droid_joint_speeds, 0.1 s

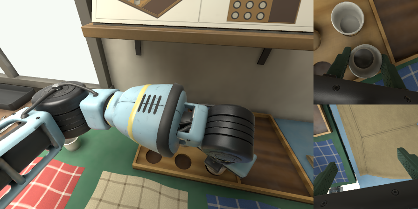R joints 44 117 5 107 120 -97 17, 383 -485 1026, 0 0 -100, 0 -100 0, 110. L joints 119 4 -85 105 63 -85 67, 464 -111 839, 36 -24 -90, -54 -84 0, 53. Torso joints 295. Base. Head 12 40. Camera 231 17 1205, 75 15 -64, 20 -98 0

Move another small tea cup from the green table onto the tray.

[0.00, 0.00, 0.00, 0.00, 0.00, 0.00, 0.00, 0.00, -0.03, 0.01, -0.02, 0.00, -0.03, 0.02, -0.01, 0.54, 0.000, 0.000, 0.000, 0.00, 0.00, 0.00]
